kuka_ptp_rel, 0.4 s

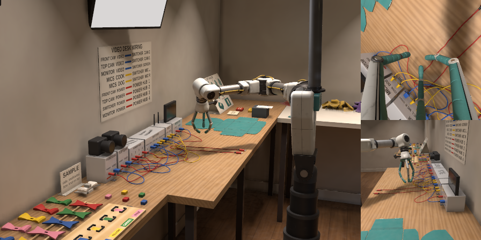R joints 90 55 -90 105 69 -102 -53, 612 -402 97, 9 -38 -92, -17 90 -39, 41, tips 0 -40 200, 17 10 200, -17 10 199. Torso joints 342. Base. Camera -152 1937 717, 35 -91 -22, -93 -36 0

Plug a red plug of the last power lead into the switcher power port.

PTP_REL {A1 -2.86, A2 10.90, A3 5.42, A4 8.42, A5 12.86, A6 1.96, A7 38.15}
GRIP(40.6)
SET_torso({t1 1.0})
